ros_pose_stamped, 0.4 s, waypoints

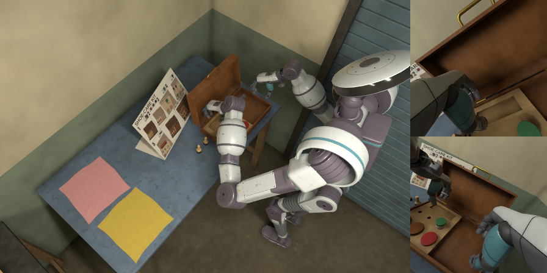R 471 -259 166, 1 15 -99, 100 -1 0, 56, tips 21 20 153, 30 96 155, 6 96 154. L 621 -20 106, 0 0 -100, -100 0 0, 50, tips 21 -23 153, 30 -93 155, 5 -93 155. Base. Camera 103 887 1608, 28 -44 -85, -84 -54 0
right_pose: {position: {x: 0.4713, y: -0.2589, z: 0.1656}, orientation: {x: -0.710, y: -0.700, z: -0.056, w: 0.052}}
right_gripper: {position: 0.0556}
right_thumb: {thumb_x: 0.0211, thumb_y: 0.0200, thumb_z: 0.1533}
right_index: {index_x: 0.0298, index_y: 0.0958, index_z: 0.1546}
right_middle: {middle_x: 0.0057, middle_y: 0.0962, middle_z: 0.1543}
left_pose: {position: {x: 0.6215, y: -0.0200, z: 0.1061}, orientation: {x: -0.706, y: 0.708, z: -0.001, w: 0.001}}
left_gripper: {position: 0.0495}
left_thumb: {thumb_x: 0.0212, thumb_y: -0.0230, thumb_z: 0.1534}
left_index: {index_x: 0.0296, index_y: -0.0928, index_z: 0.1547}
left_middle: {middle_x: 0.0053, middle_y: -0.0931, middle_z: 0.1550}
base: {forward: 0.0000, left: 0.0000, turn_left: 0.000}

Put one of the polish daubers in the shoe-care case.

right_pose: {position: {x: 0.4710, y: -0.2579, z: 0.1660}, orientation: {x: -0.710, y: -0.700, z: -0.056, w: 0.052}}
right_gripper: {position: 0.0553}
right_thumb: {thumb_x: 0.0210, thumb_y: 0.0200, thumb_z: 0.1533}
right_index: {index_x: 0.0297, index_y: 0.0960, index_z: 0.1546}
right_middle: {middle_x: 0.0058, middle_y: 0.0961, middle_z: 0.1544}
left_pose: {position: {x: 0.6210, y: -0.0191, z: 0.1062}, orientation: {x: -0.706, y: 0.709, z: -0.002, w: 0.001}}
left_thumb: {thumb_x: 0.0212, thumb_y: -0.0232, thumb_z: 0.1534}
left_index: {index_x: 0.0296, index_y: -0.0929, index_z: 0.1547}
left_middle: {middle_x: 0.0053, middle_y: -0.0932, middle_z: 0.1549}
base: {forward: -0.0063, left: 0.0352, turn_left: -0.007}
